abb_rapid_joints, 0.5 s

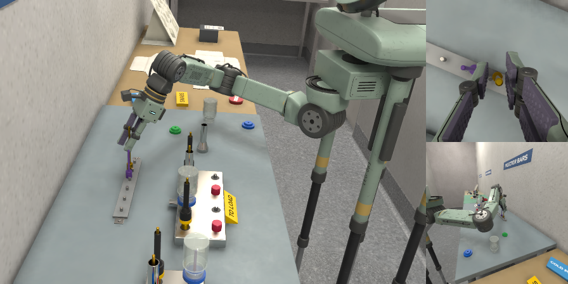R joints 57 89 -67 108 78 -90 -141, 796 -29 96, 46 7 -88, 15 -99 0, 21. Torso joints 599. Base. Camera 883 1099 715, -25 -85 -47, -97 24 7
MoveAbsJ [57.3,89.5,-67.5,107.8,77.9,-90.4,-140.9], vmax, fine, tool0;
g_MoveTo 21.0;
Set_torso [598.8];
Set_base [0.0,0.0,0.0];

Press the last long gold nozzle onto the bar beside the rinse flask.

MoveAbsJ [58.5,85.6,-71.0,110.2,73.7,-88.1,-140.6], vmax, fine, tool0;
Set_torso [599.7];
Set_base [0.1,0.0,0.0];
